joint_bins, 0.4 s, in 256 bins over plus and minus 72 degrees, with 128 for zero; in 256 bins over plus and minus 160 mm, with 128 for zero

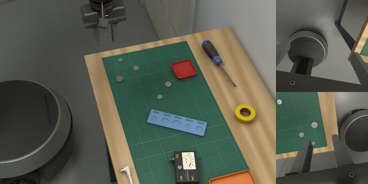R joints -31 135 17 122 -51 20 56, 421 -422 206, 0 0 -100, -100 -4 0, 37. L joints 126 -19 -130 76 -44 45 -168, 521 -83 225, 0 0 -100, 0 -100 0, 110. Torso joints 730. Camera 286 -1301 1054, 16 61 -77, 96 -26 -1

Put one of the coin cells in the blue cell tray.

120 130 138 122 124 130 72 85 128 128 128 128 128 128 128 255 128
